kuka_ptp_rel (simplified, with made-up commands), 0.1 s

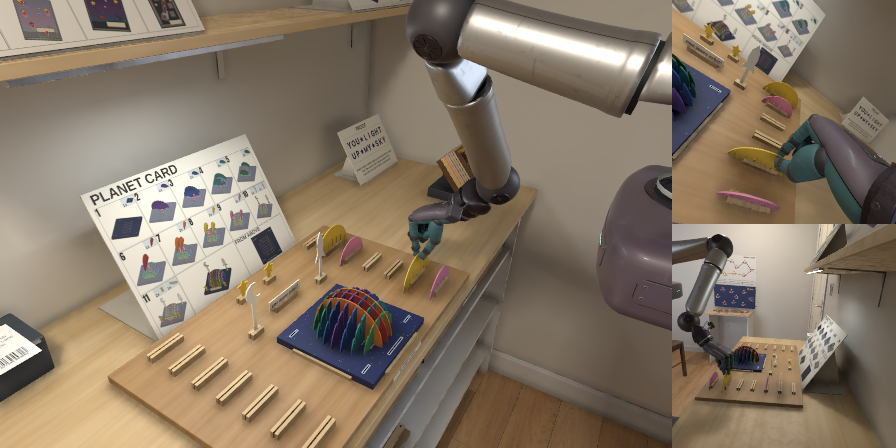R joints -1 80 -36 108 -30 -59 43, 482 -191 83, 10 0 -99, 99 -12 10, 0, tips 15 39 124, 16 53 126, 6 43 74, -10 40 66, -21 39 59. Torso joints 887. Base. Camera 151 656 632, 48 -74 -48, -84 -55 1

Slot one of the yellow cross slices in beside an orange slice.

PTP_REL {A1 -0.15, A2 -0.66, A3 -0.18, A4 0.56, A5 -0.35, A6 0.03, A7 0.09}
GRIP(0.2)
SET_thumb({thumb_x -0.1, thumb_y 3.7, thumb_z -0.3})
SET_index({index_x 0.2, index_y -3.6, index_z -0.1})
